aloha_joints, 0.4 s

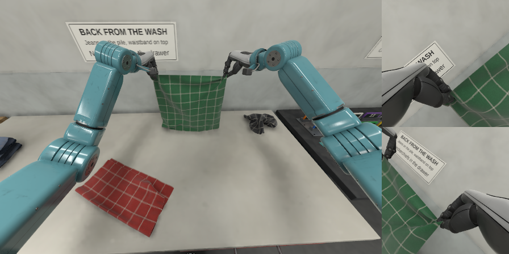R joints 79 28 -43 75 54 -53 10, 718 -151 1157, 44 27 -86, 79 33 51, 0, tips 10 45 123, 21 46 124, 8 55 128. L joints 69 12 -24 82 18 -70 20, 718 151 1157, 50 -13 -86, -86 8 -51, 0, tips 14 -39 125, 21 -47 125, 6 -46 125. Torso joints 308. Base. Head 0 42. Camera 152 0 1370, 74 0 -67, 0 -100 0
[1.208, 0.212, -0.412, 1.438, 0.313, -1.215, 0.352, 0.00, 0.014, -0.039, 0.125, 0.021, -0.047, 0.125, 0.006, -0.046, 0.125, 1.378, 0.481, -0.743, 1.311, 0.941, -0.928, 0.181, 0.00, 0.010, 0.045, 0.123, 0.021, 0.046, 0.124, 0.008, 0.055, 0.128, 0.308, 0.000, 0.000, 0.000, 0.000, 0.736]

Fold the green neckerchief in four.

[1.121, 0.248, -0.429, 1.578, 0.317, -1.353, 0.391, 0.00, 0.018, -0.071, 0.110, 0.019, -0.028, 0.115, 0.005, -0.037, 0.119, 1.311, 0.538, -0.759, 1.440, 0.973, -1.013, 0.208, 0.00, 0.019, 0.073, 0.109, 0.019, 0.028, 0.115, 0.005, 0.039, 0.120, 0.306, 0.000, 0.000, 0.000, 0.000, 0.738]
